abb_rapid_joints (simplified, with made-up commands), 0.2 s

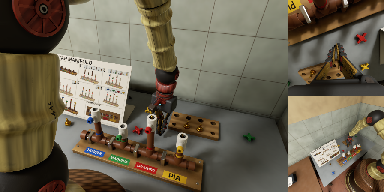R joints 32 17 43 92 0 28 5, 466 -275 59, 0 0 -100, 61 79 0, 4. Torso joints 264. Base. Camera -118 -166 638, 82 -4 -57, -4 -100 2
MoveAbsJ [32.4,17.4,42.5,92.2,0.3,27.7,5.3], v10, fine, tool0;
g_MoveTo 4.0;
Set_torso [264.5];
Set_base [0.0,0.0,0.0];

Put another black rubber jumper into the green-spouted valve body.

MoveAbsJ [31.6,12.2,40.9,95.5,0.4,31.6,4.7], v300, fine, tool0;
g_MoveTo 0.0;
Set_base [0.0,-0.2,0.0];
